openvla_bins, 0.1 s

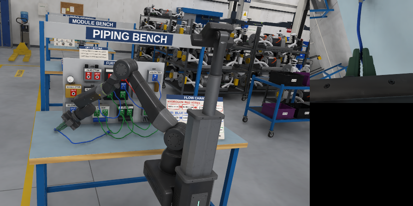R -574 154 1611, -82 55 18, 57 76 31, 4. Base. Camera 753, 11 -95 -30

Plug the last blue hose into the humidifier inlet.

126 128 128 125 124 140 1 128 128 128
